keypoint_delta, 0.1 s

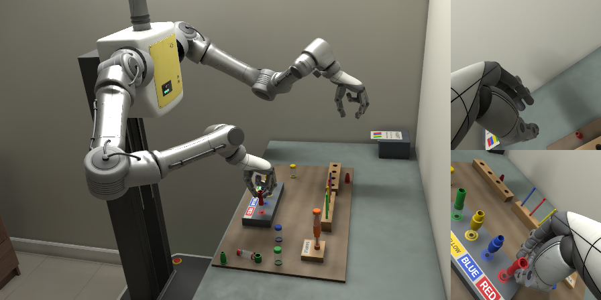R 43 679 1140, 1 100 1, 100 -1 7, 11, tips 16 34 134, 25 64 136, 6 59 135, -11 46 60. L 370 536 1366, 0 100 0, -96 0 28, 30, tips 15 -28 134, 26 -73 135, 7 -74 135, -11 -44 71. Camera 793, -4 42 91, 100 10 0

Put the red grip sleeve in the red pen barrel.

R499506500512500500489500499t499509498i499494498m501497499r500499501 L500500500505500499496500502t500499500i500501500m500501500r500500499
